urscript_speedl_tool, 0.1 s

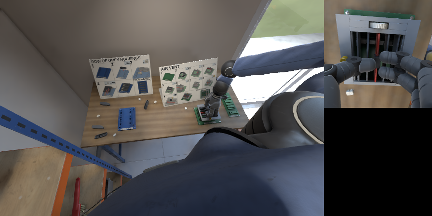R 320 813 481, 0 100 -2, 13 -2 -99, 5, tips 0 -15 159, 15 12 161, -15 12 161. Camera 1720, 0 85 53, 100 0 0

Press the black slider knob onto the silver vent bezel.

speedl(in_tool([0.001, 0.001, 0.000, 0.00, 0.00, 0.00]), a=5)
rq_move(255)
set_thumb([0.000, 0.000, 0.000])
set_index([0.000, 0.000, 0.000])
set_middle([0.000, 0.000, 0.000])
